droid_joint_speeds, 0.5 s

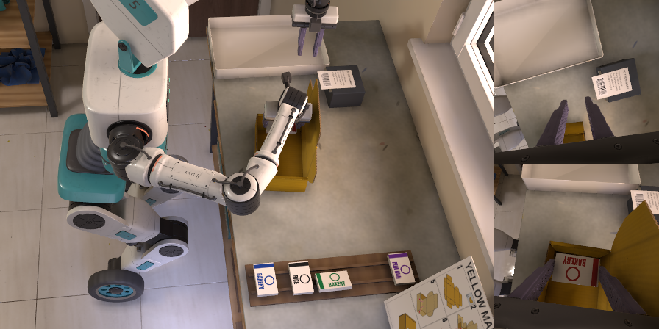R joints 98 29 -88 93 106 -74 -23, 480 -7 110, 2 41 -91, 100 -6 0, 89. L joints 111 25 -92 60 -77 105 -58, 567 202 203, 1 0 -100, 100 -6 1, 35. Torso joints 210. Base. Camera 204 -1147 1613, 9 55 -83, 100 -5 7

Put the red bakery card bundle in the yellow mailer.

[-0.15, 0.02, -0.16, 0.04, -0.14, 0.22, -0.02, 0.35, 0.01, 0.00, 0.00, -0.01, 0.00, 0.01, 0.00, 0.72, -0.003, 0.000, 0.000, 0.000]
